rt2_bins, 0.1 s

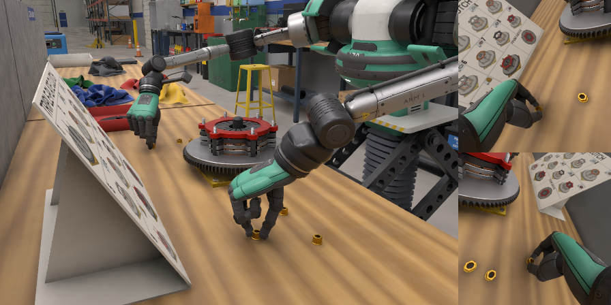R 614 -222 15, 0 0 -100, 51 86 0, 1, tips 15 35 124, 16 57 125, 7 45 63, -10 41 57, -22 41 51. L 550 312 15, 0 -1 -100, -76 65 0, 2, tips 15 -34 125, 16 -56 126, 6 -45 63, -10 -42 56, -22 -41 52. Base. Camera 796 820 342, -35 -88 -32, -93 37 -1

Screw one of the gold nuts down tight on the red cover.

0 128 128 129 128 128 128 254 128 128 128 128 128 128 128 128 128 128 129 127 128 128 128 128 128 130 128 128 128 255 128 128 128 128 128 128 128 128 128 128 128 128 128 128 128 128 128 128
